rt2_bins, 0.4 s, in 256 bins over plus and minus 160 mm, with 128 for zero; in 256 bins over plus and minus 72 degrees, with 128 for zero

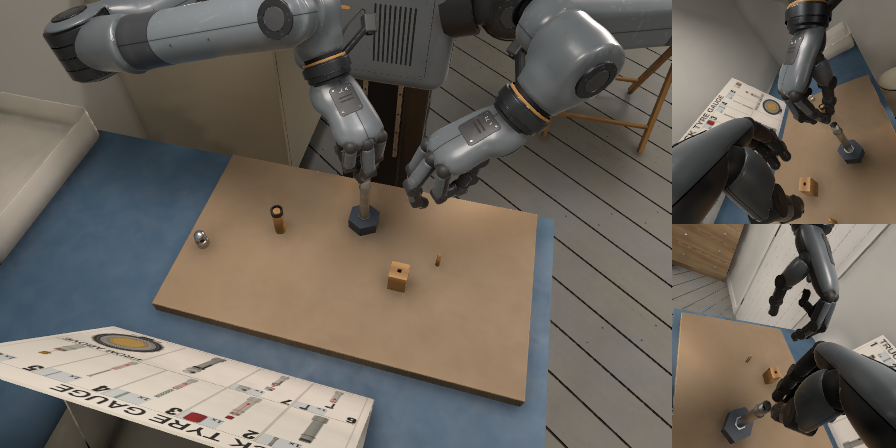R 364 54 176, 1 2 -100, 71 70 2, 2, tips 17 36 123, 24 53 125, 6 56 125, -13 41 58. L 406 174 207, 3 -5 -100, -53 85 -6, 44, tips 17 -16 124, 26 -77 125, 6 -77 125, -13 -40 67. Camera 851 171 726, -55 -18 -81, -27 96 -3

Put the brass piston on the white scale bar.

0 124 131 122 128 128 128 255 128 128 128 128 128 128 128 128 128 128 128 128 129 128 128 128 128 128 137 128 128 128 128 128 128 128 128 128 128 128 128
